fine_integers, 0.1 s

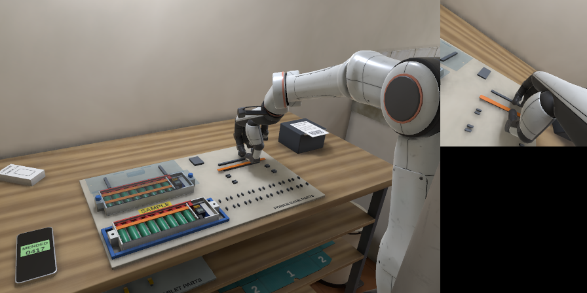R 669 61 858, 1 0 -100, 99 15 1, 4, tips 25 48 154, 26 84 157, 9 62 105, -14 57 94, -30 55 84. Base. Camera -213 385 1360, 86 -23 -45, -24 -97 4
66943,6096,85759,20518,23752,117,351,2451,4836,15418,2564,8429,15654,921,6206,10492,-1396,5725,9361,-2991,5523,8430,0,0,0

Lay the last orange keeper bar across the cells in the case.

67184,5775,85440,20454,23707,210,310,2451,4881,15409,2566,8334,15652,915,6184,10493,-1407,5742,9351,-2978,5577,8422,-8,-10,1
